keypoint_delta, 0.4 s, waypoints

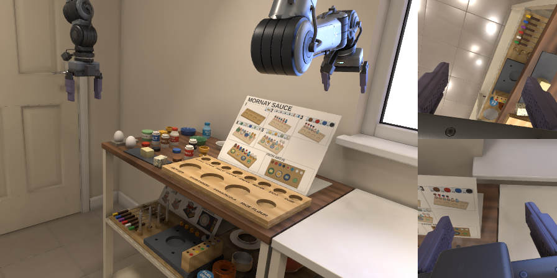R 421 80 984, 40 79 47, 82 -8 -56, 94. L -425 208 1144, 0 100 0, 61 0 80, 94. Base. Camera 453, 2 27 96, 100 -9 0

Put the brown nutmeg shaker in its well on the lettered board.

R500500499501501500501500500 L500500499 B502520366
